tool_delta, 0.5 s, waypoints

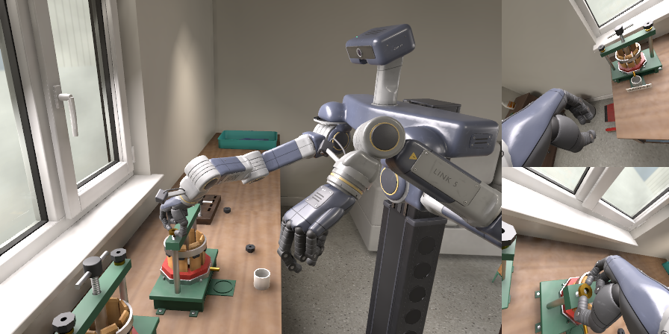R -210 479 851, -1 100 2, -74 -2 67, 10, tips 18 29 107, 18 64 108, 6 45 64, -10 42 58, -22 41 52. L 93 332 504, 0 100 0, 93 0 37, 16, tips 15 -31 125, 24 -63 125, 6 -63 125, -10 -41 66, -21 -39 60. Base. Camera 735, 0 31 95, 100 -1 0

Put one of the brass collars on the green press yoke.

R501500508500500500490t500502499i501495498m500500500r500500500l500500500 L500500500500500500501t500499500i500500500m500499500r500500500l500500500 B500500500
